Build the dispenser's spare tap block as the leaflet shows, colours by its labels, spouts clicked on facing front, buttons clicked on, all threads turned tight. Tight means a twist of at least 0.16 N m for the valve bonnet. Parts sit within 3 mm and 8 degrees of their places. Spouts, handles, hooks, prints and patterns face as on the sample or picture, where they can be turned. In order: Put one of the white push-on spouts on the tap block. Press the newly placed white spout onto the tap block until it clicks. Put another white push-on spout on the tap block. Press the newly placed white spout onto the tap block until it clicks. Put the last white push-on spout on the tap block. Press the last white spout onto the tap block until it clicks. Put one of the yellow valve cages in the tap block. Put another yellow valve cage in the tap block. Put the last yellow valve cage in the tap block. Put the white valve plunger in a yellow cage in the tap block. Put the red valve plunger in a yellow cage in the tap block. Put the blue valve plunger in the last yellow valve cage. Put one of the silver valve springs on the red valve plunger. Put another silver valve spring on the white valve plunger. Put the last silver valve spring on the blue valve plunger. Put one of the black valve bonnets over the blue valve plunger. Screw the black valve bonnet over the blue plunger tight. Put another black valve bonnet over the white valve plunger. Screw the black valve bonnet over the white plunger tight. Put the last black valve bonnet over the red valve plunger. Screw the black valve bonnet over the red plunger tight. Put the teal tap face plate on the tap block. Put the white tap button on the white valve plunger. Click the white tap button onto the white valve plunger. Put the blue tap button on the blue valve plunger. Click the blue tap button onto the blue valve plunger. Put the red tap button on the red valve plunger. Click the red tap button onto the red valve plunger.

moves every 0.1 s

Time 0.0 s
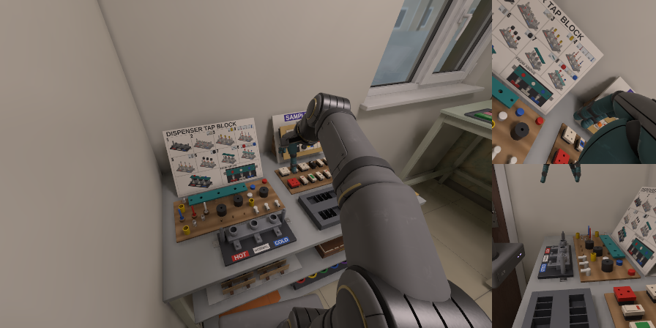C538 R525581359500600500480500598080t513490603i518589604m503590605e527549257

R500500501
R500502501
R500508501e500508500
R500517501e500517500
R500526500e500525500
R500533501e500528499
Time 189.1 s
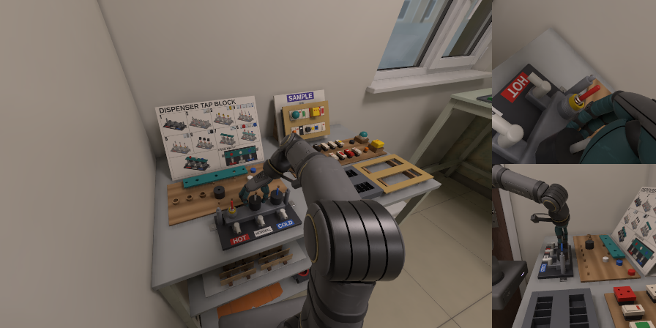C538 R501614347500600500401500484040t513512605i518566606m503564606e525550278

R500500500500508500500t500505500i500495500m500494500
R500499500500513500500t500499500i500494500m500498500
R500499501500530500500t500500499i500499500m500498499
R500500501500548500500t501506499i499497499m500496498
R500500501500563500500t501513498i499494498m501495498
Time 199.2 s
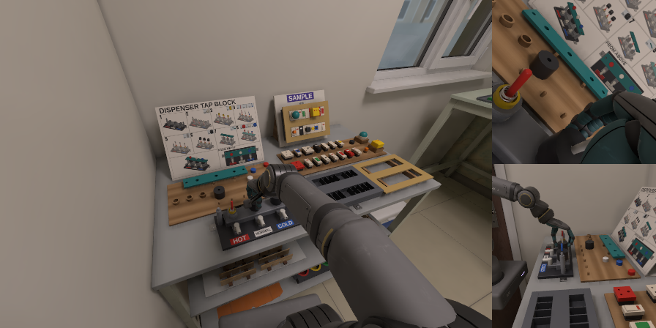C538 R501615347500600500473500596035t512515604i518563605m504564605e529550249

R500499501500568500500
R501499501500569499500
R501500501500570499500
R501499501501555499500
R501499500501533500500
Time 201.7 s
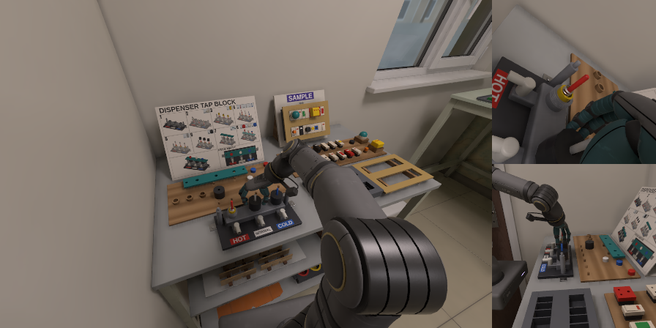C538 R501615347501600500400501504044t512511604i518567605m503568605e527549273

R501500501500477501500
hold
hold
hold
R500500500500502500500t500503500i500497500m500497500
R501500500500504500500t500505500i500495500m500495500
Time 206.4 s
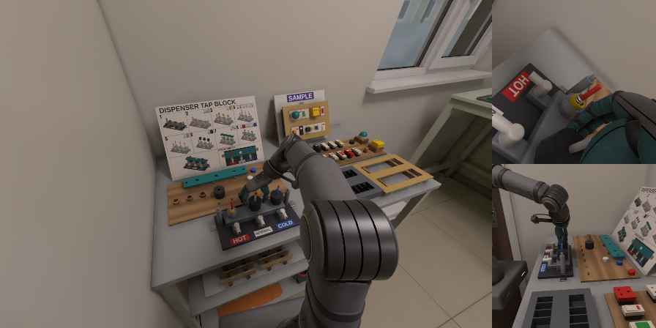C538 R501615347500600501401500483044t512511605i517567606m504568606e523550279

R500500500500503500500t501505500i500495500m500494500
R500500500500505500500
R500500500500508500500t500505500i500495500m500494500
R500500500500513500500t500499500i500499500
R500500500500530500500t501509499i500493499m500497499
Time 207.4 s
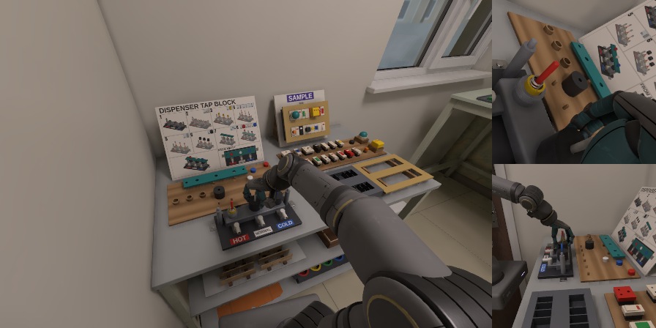C538 R501615347500600499433501574034t511516604i518562605m503563605e535549257

R499499501501557501500t505526493m500489497
R499499501501545500500
R499499501500536500500
R500499501500532500500
R500499501500531500500
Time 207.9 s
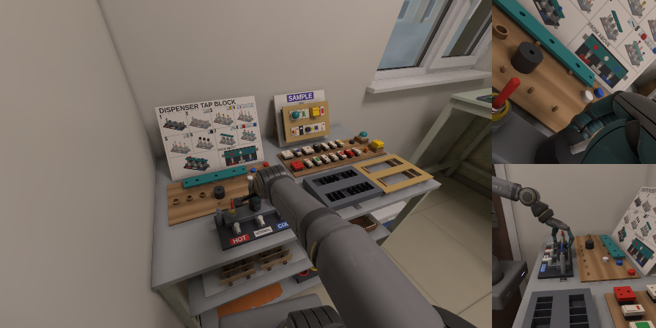C538 R501615348500600500489500599034t511515604i518562605m503562605e528550249

R500499500500530500500
R500499500500530500500t506526492i499481495
R500499500500530500500
R500499501500531500500
R499499501500531500500
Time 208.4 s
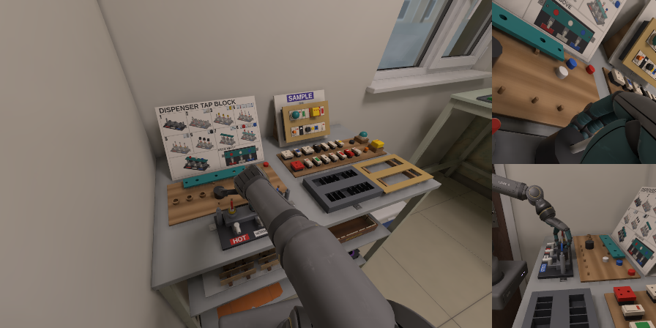C538 R501615348500600500531500595034t513515604i518563606m503562605e521550249

R499499501500531500500e488499515
R499499501500530500500
R499499501500522500500
R499499501500513500500
hold
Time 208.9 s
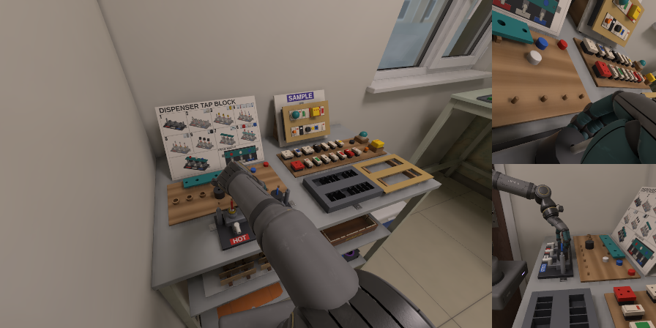C538 R501615348500600501560499580034t511515604i518562606m503562605e518550255

hold
R500499500
hold
R500499500499501500500t505516497i499488498m500494499
R500499500499503500500t501503500i500498500m500499500
R500499500499496500500t500499500i500501500m500501500
R500500500499474500500t500499500i500501500m500501500
R500500500499452500500t500498500i500501500m500501500
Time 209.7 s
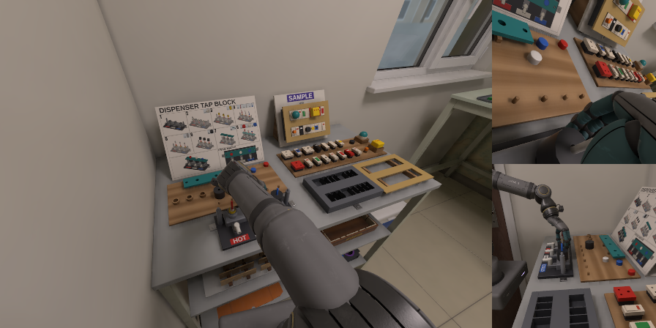C538 R501615348500600500556500583038t510514604i518565606m503564606e518550254

R500499500500437500500t500498500i500502500m500502500
R500499500501434500500t501496500i500504499m500504499
R501499500501434500500i499503499m501504499
R502500500501435500500t502499500i499501500m500502500
R502500501500434500500m500499500
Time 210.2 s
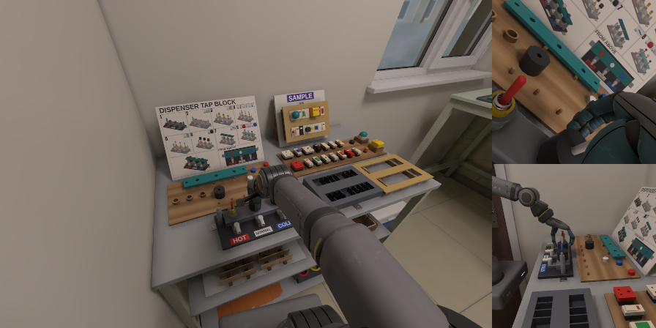C538 R501615347500600500468500595046t511510604i518568605m503569605e530550250

R502501501500432500500i500499500
R501500501500431500500
R501500501501430500500
R501499502501430500500
R502499502501433501500
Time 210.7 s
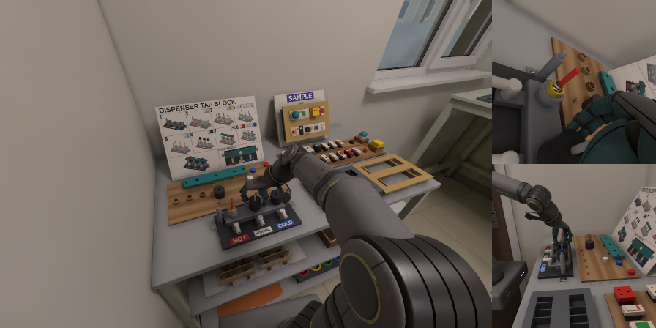C538 R501615347501600500403501526044t512511604i518567605m503568605e530549268

R501500501500452501500
R501500500500474501500
hold
R501500500500498500500
hold
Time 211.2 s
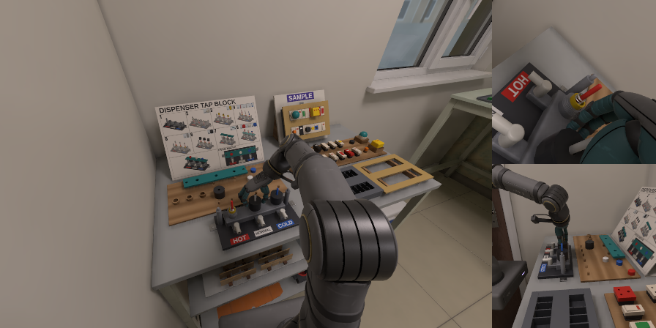C538 R501615347500600500401500483044t512511604i518567605m503568605e523550279

hold
hold
R501499500500502500500t500505500i500495500m500495500
R500499500500504500500
R500499500500508500500t500505500i500495500m500495500
R500500500500511500500t500499500i500501500
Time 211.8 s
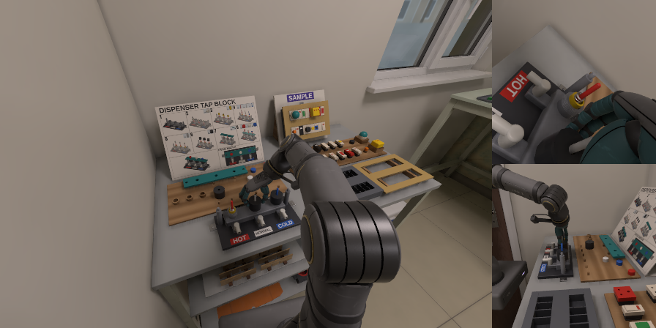C538 R501615347500600500401500487038t512513604i518564605m503564605e524550278

R500500500500517500500t501509499i500495499m500497499
R500500500500523500500t502520496i499488498m500494498
R500500500500528500500
R500500500500530500500t504519496i499488498
R500500501500530500500t506521495i499487497m501494498
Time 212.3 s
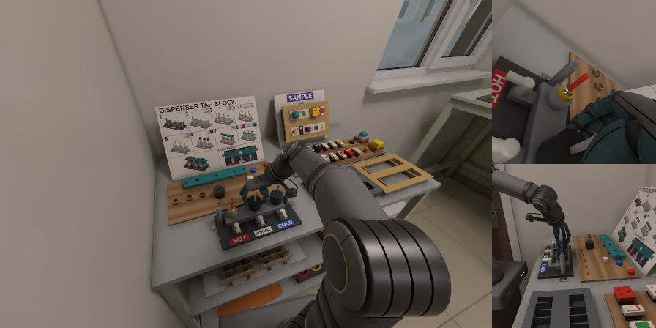C538 R501615347500600500402500519035t508515604i518562605m503563605e529549270

R500500501500530500500t508524494i499486496m501493498
R500500501500531500500t509525494i499485496m500492498
R500499501500530500500
R500499501500525500500t511525494
R500499501501518500500
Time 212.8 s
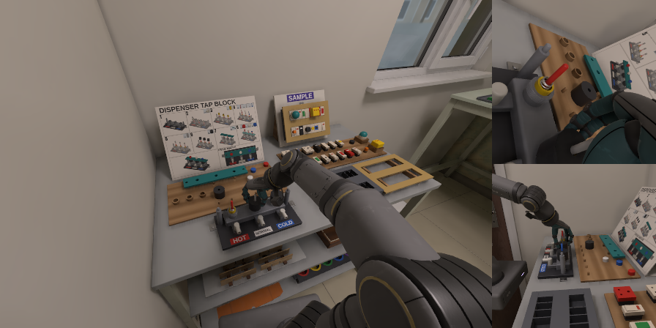C538 R501615347500600500418500557034t506516604i519561605m503563605e535549260

R500500501500499500500t514525493
hold
Rt516525493
hold
hold
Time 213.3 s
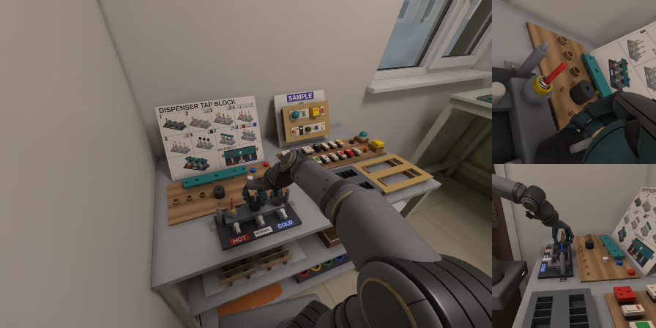C538 R501615347500600500417500556034t508515604i519561605m503562605e534549260

R500500500500499500500t514523494i498487497m500493498
R500500500500498500500t507511499i499494499m500497499
R500499500500498500500t499500500i500501500m500501500
R499496500t500499500
R500489500t500499500i500501500m500502500
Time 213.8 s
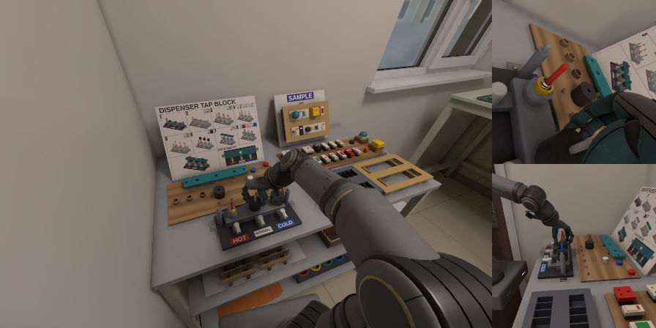C538 R501615347500600500416500554038t507513604i520563605m503564605e534549261

R500479500t501498500i500502500m500502500
R500462500t501497500i500504500m500504500
R498450502t503491500i499509500m500509500
R486456510500501500500t504493500m500507500
R472474520499502500500i499505500
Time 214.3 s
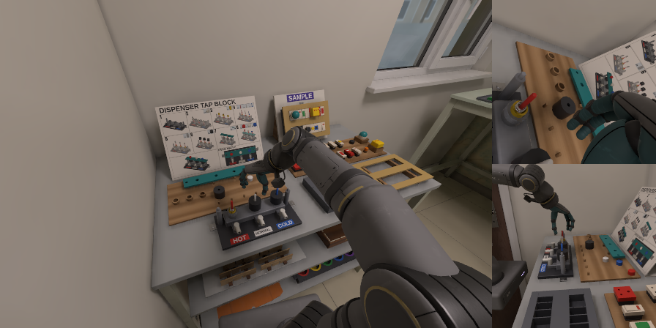C538 R499599349500600500416500554054t510506604i519572605m503572605e535549259

R458501528499504500500t503499500i499502500
R452520533500506500500
R450532533501507500500
R450536533501507501500
R453536531501507501500
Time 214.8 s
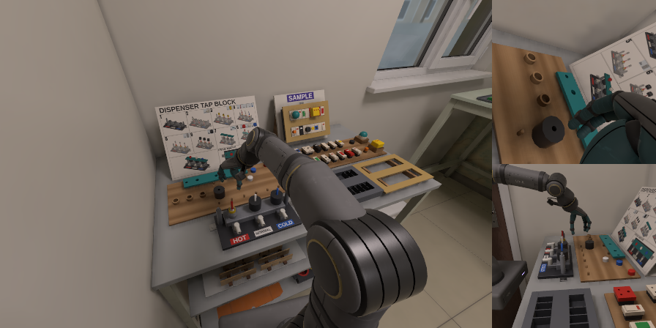C538 R479608361501600499421501561055t512505604i518573605m503573605e525549272

R458534529500506501500
R469530521
R481525513
R492516506
R498508503
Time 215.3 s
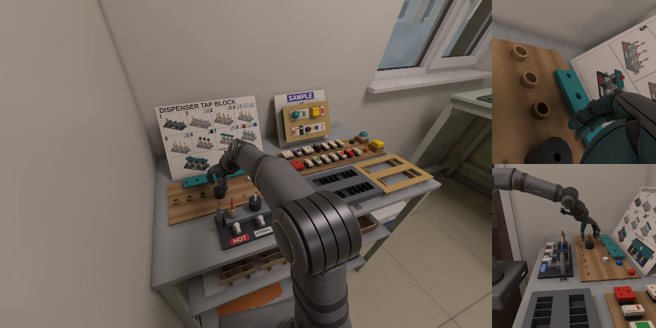C538 R469618368500600499424501564055t512505604i518573605m503573605e516552282

hold
hold
hold
R501505500t500504500i500497500m500497500
R502511500t500506500i500495500m501495500
R502516500t500506500i500495500
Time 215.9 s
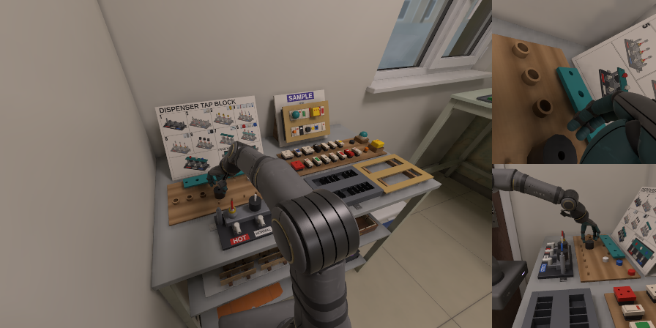C538 R469621368500600500424500564047t513509604i518569605m503569605e516552283

R502516500t500505500i500495500m500495500
R501511500t500504500i500495500m500495500
R501506500t500504500i500495500m500495500
Rt500504500i500495500m500495500
Rt500499500i499500500m500495500
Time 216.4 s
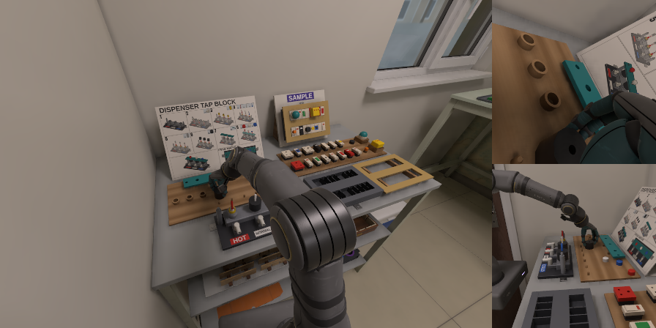C538 R469624368500600500424500564038t513513604i518563605m504563605e515553284

Rt500503500i500498500m500500499
Rt501508499i500496499m500500499
Rt501513498i500493499m500499499
Rm500497500
R501496500i500492499m500496500
R501490499
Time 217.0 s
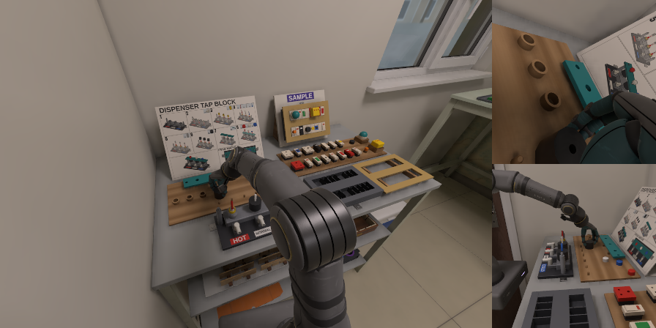C538 R469624368500600500424500564036t513515604i518563605m503563605e515553284

R504479493501498500500m500496499
R509469483501494500500m500496499
R514462474500488500500
R517460467500483500500
R518460465500479500500
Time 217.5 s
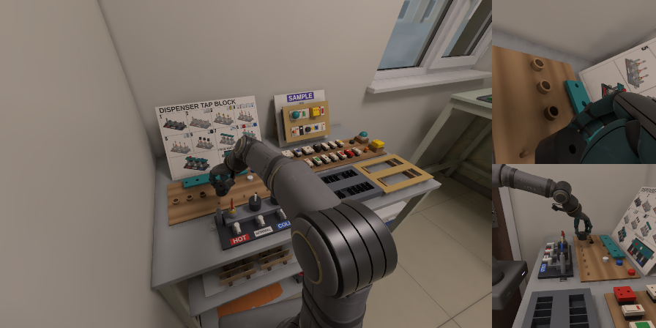C538 R473611360500600501416500554036t513514604i518563605m503563605e521550276

R518461464500478500500
R518461464499477500500
R518462465499478500500
R517470468499482500500
R515484472499488500500
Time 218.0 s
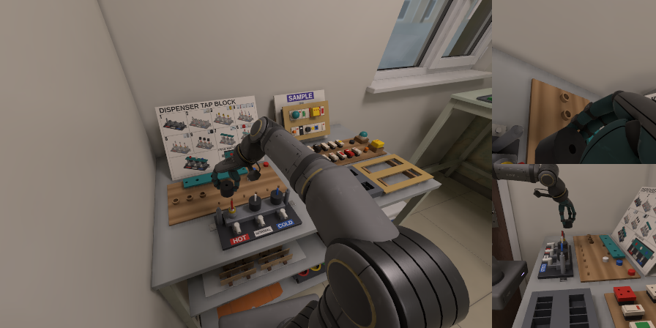C538 R480596345500600501404499526036t513514604i518563605m503563605e528549267

R512501479
R507515488
R504523495
R501527499
R501523500
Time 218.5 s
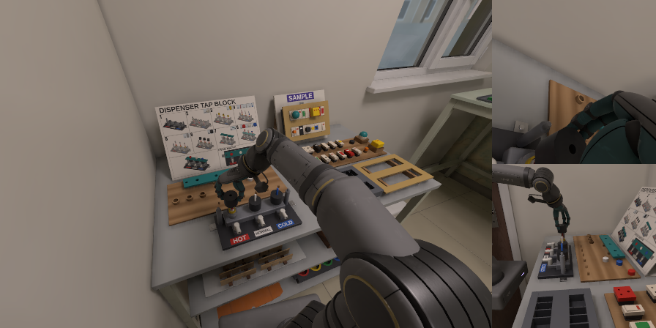C538 R483603341500600500403500523036t513514604i518563605m503563605e531549263

R500515501
hold
hold
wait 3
R502500501
R502502501
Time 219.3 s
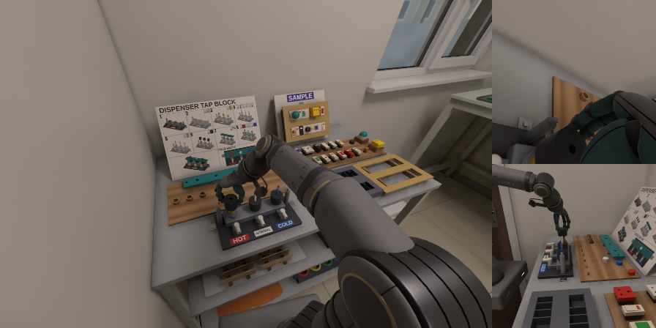C538 R483606341500600500403500523036t513514604i518563605m503563605e531549263

R502504501
R501506501
R500506501
R500507501
R500507501
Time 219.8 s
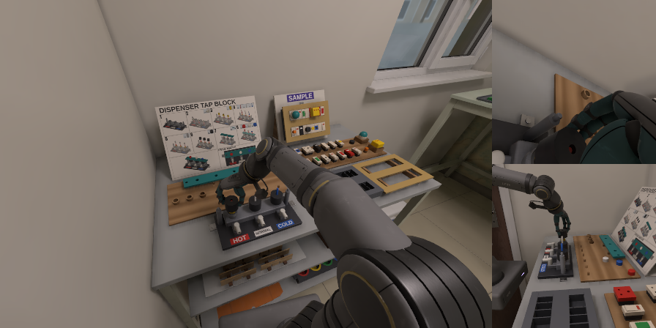C538 R483608341500600500403500523036t513514604i518563605m503563605e531549264

R500507501
R500507501
R500506501
R500506501
R500506501
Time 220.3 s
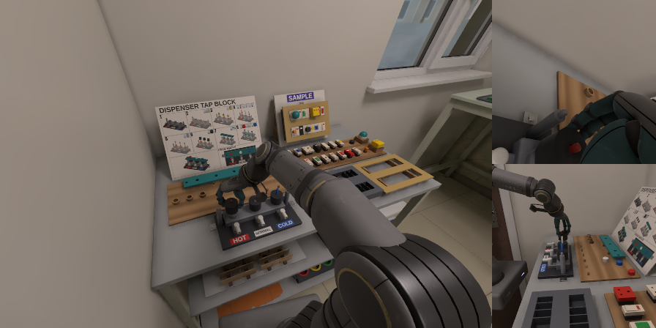C538 R483611341500600500403500523036t513514604i518563605m503563605e530549264

R500507501
R501507500
R501507500
R501506500
R500503501
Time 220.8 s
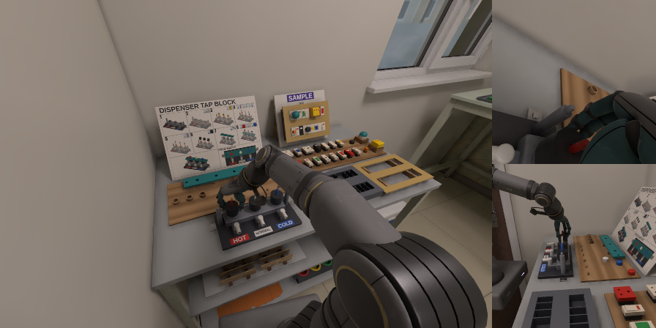C538 R483614341500600500403500523036t513514604i518563605m503562605e530549265

hold
hold
R500501501500508500500t500514498i499491498m501496499
R500501501500518500500
R500501501500536499500t501514498
R501501501500552499500
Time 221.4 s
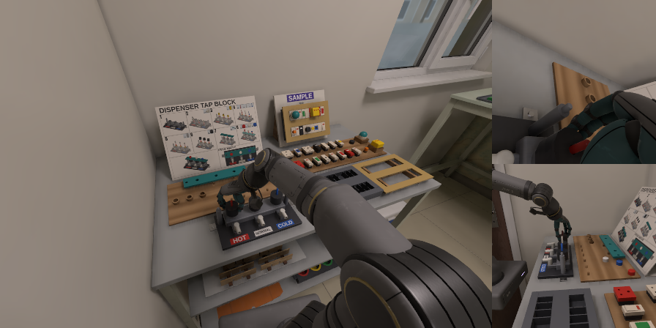C538 R483614341500600500408500539035t512514604i518562605m504562605e532549262

R501501501500562500500
R501501501501566501500
R500501501501566501500
R500501501501567500500
R500501501501567500500
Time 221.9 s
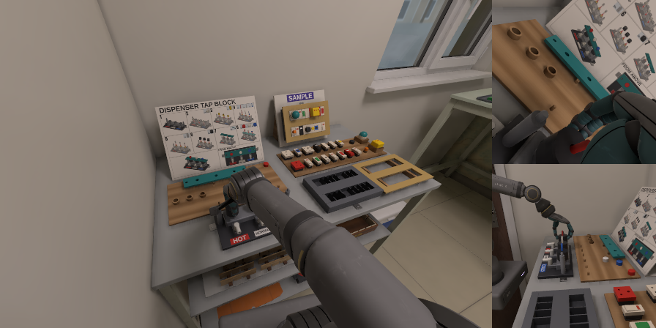C538 R483614341500600499474501597035t512515604i518563605m504563605e527550249

R501501501501569500500
R501502500500570500500
R501502500500569500500t504513498m500495499
R500501500501552500500
R500500501501530500500
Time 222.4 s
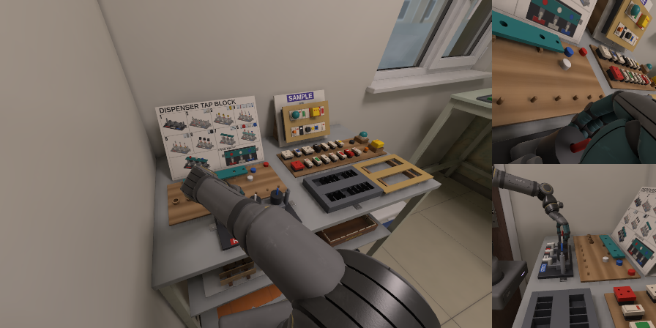C538 R483614341500600499564501577035t513515604i518563605m504563605e519549262

hold
R500500500500503500500
hold
hold
R500500501500502500500t501508499i499494499m500497499
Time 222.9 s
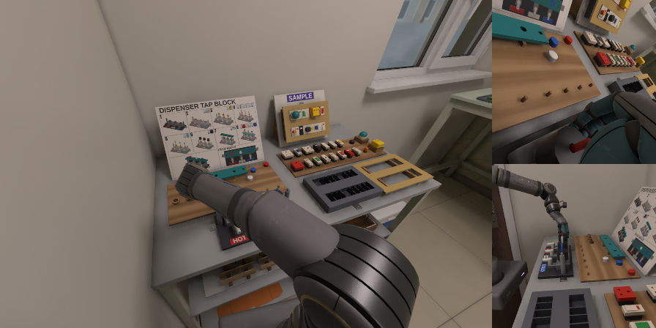C538 R483614341500600500571500570035t513515604i518563605m504563605e520549266

R499500501500501500500t500501500i500499500m500499500
R499501501500484500500t500499500i500501500m500501500e496501479
R499501501499463500500t500499500i500501500m500502500
R500500500500446500500t500498500i500502500m500502500
R500498500500439500500t500497500i500502500m500502500
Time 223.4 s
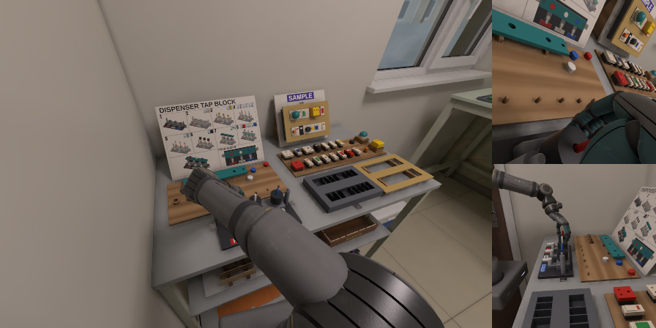C538 R483614341500600499546501589040t513513604i518566605m504566605e519550256

R501497500501438500500
R501498500501437500500
R501499501501437500500
R502500501500437500500
R502500502500438500500
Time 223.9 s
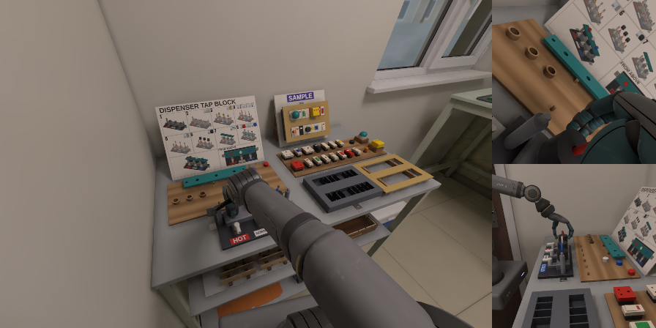C538 R482614341500600500459500591044t513511604i518567605m504567605e530550250

R502500501500438500500
R502500501500437500500
R501500501501440500500
R501500502501457501500
R501499502501477501500
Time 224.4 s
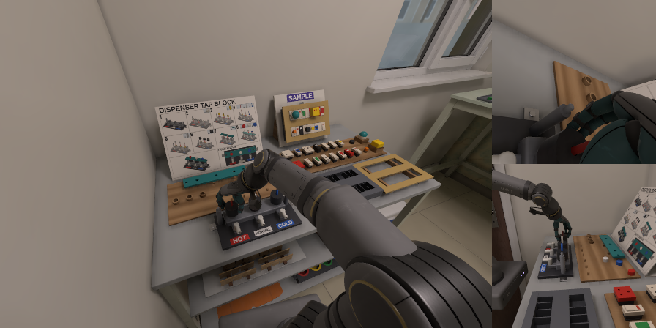C538 R483614341501600500405500530044t513511604i518567605m504567605e531549263

hold
R501500500500498500500
hold
hold
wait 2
R500499501500502500500t500504500i500497500m500497500
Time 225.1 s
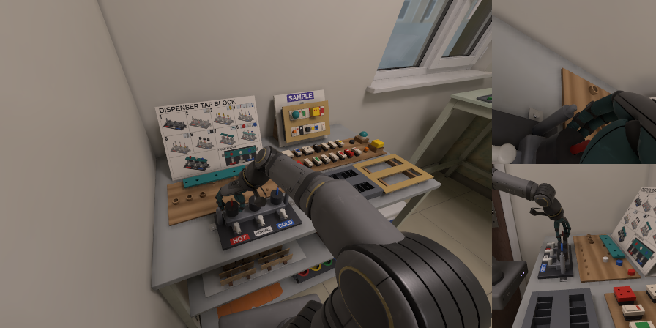C538 R483614341500600500403500523044t513511604i518567605m504567605e531549265

R500499501500504500500t500506500i500495500m500495500
R500500501500508500500i500495500m500495500
R500500500500513500500t500499500i500495500m500495500
R500500501500530500500t500501500i500499500m500499500
R500500500500548500500t501507499i500497499m500499499
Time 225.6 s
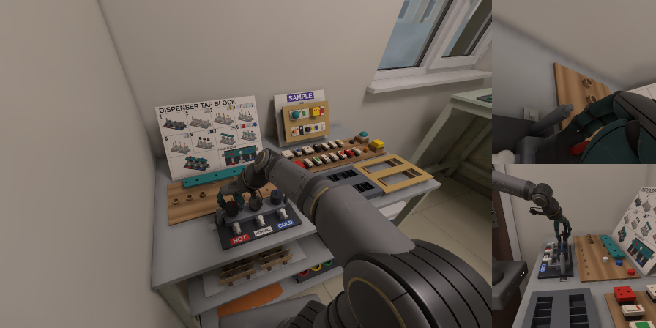C538 R483614341500600500407500537038t512512605i518563605m504563606e532549262

R501500501500561500500t502514498i500494499m500497499
R500499501501565500500t502512498
R500499502501565501500m500495499
R500499502501566501500t501511499i499492499
R500499502501568501500t501512498i499491498m500494498
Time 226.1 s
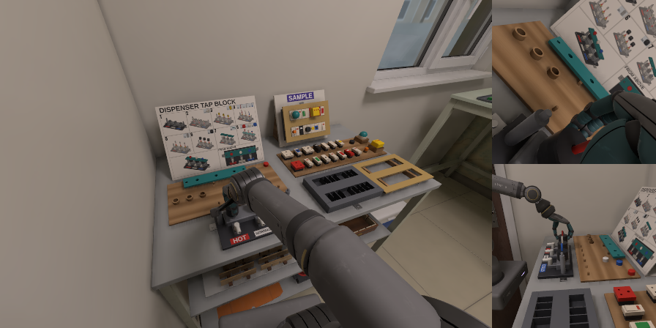C538 R483614341501600500471500596035t513515604i518563605m504564605e528550249

R500500502500569500500
R500500501500570500500
R500500501501570500500
R501499501502555501500
R501498501502533501500
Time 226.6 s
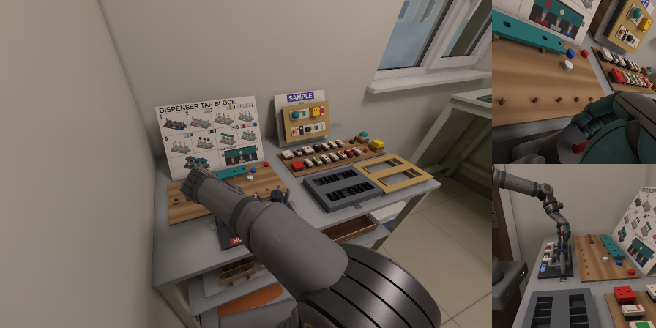C538 R483614341501600500563500578035t513515604i518563605m504564605e520549263

Rt501511498i499492499
R500499500500503500500t501508499i499495499m500496499
hold
hold
hold
R500499500500502500500t501505500i500496500m500497500
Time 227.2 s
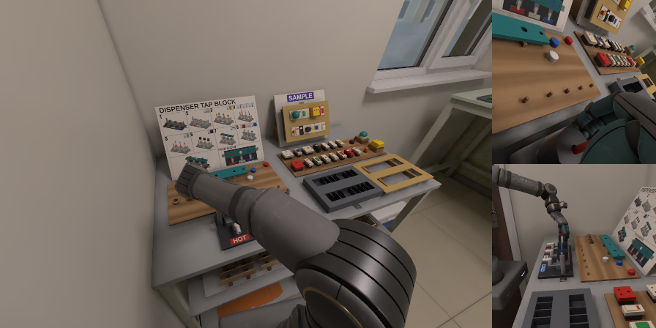C538 R483614341500600500571500570036t513515604i518563605m503564605e521549267

R501499500500500500500t500501500i500499500m500499500
R500499500500484500500t500499500i500501500m500501500
R500500499499463500500t500499500i500501500
R500499499500446500500t500498500i500502500m500502500
R501499499500439500500t500497500i500502500m500502500
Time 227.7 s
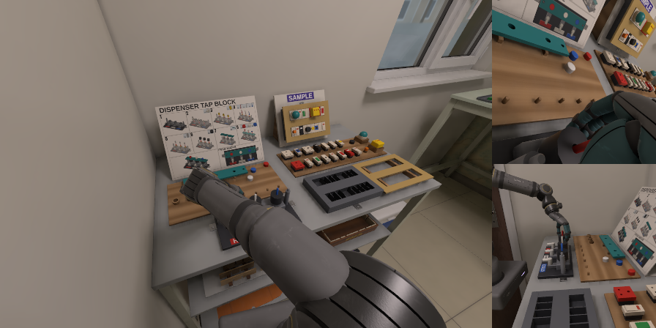C538 R483614341500600499546500589040t513513605i518566605m503566606e519549256

R501498500501437500500m500502500
R501499501500437500500
R501499501500437500500
R501500501500438500500
R502500501500438500500
